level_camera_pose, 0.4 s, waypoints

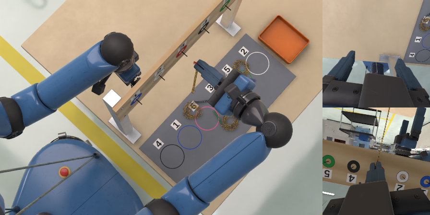R 99 1099 299, -64 32 70, -59 38 -71, 1. L -94 1298 333, 0 100 0, 67 0 -74, 94. Camera 1480, 0 98 18, 100 0 0
R525775325436532570441538429001 L477825333500600500567500426094

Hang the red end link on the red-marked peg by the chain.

R522774327436532570441538429003 L476825333
